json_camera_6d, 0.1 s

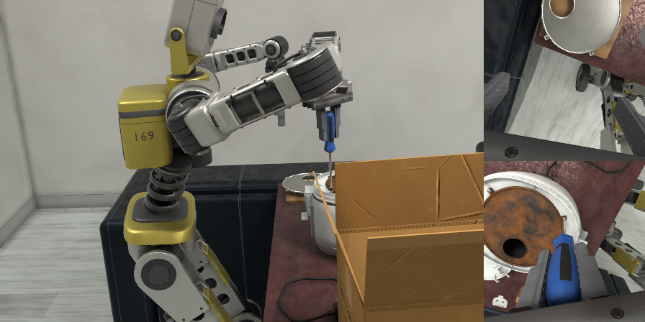R 204 -64 1632, 9 93 34, -87 24 -43, 24. L 112 -134 2094, 7 94 33, 6 33 -94, 110. Base. Camera 817, -7 -94 -33
{"right": {"position": [0.204, -0.064, 1.632], "rotation": [0.489, 0.261, -0.832, -0.868, 0.241, -0.435], "gripper": 0.024}, "left": {"position": [0.112, -0.134, 2.094], "rotation": [0.996, -0.084, 0.032, 0.059, 0.328, -0.943], "gripper": 0.110}, "base": [0.000, 0.000, 0.000]}

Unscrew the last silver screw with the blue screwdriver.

{"right": {"position": [0.207, -0.059, 1.632], "rotation": [0.840, 0.128, -0.527, -0.537, 0.336, -0.774], "gripper": 0.000}, "left": {"position": [0.113, -0.134, 2.094], "rotation": [0.996, -0.084, 0.033, 0.059, 0.328, -0.943], "gripper": 0.110}, "base": [0.000, 0.000, 0.000]}
